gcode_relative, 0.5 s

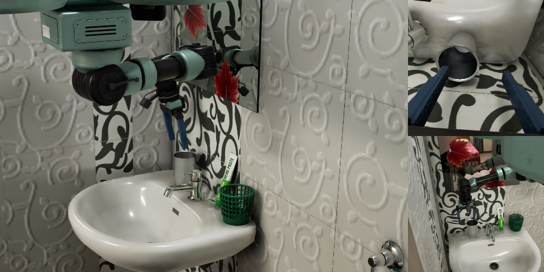R 436 368 1001, 21 0 -98, 0 100 0, 80. Camera -441 -1406 1633, 46 84 -30, 88 -48 1

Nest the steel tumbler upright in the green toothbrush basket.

G91 G1 X2.1 Y-30.5 Z-14.4
